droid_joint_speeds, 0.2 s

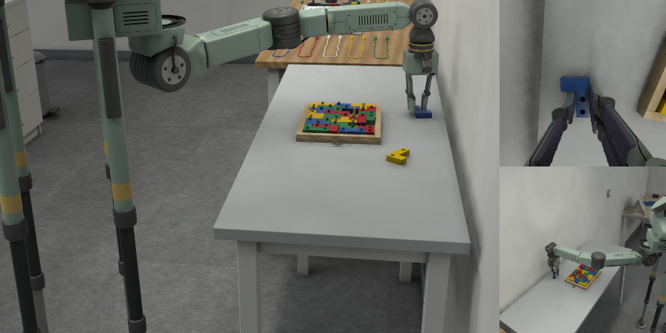R joints -27 96 89 47 87 94 83, 912 46 28, 1 0 -100, -97 23 -1, 20. Torso joints 569. Base. Camera 44 -1704 662, 21 90 -39, 97 -23 -2

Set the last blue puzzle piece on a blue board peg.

[0.02, 0.09, -0.03, -0.06, -0.04, 0.09, 0.03, 0.88, 0.000, 0.000, 0.000, 0.00]
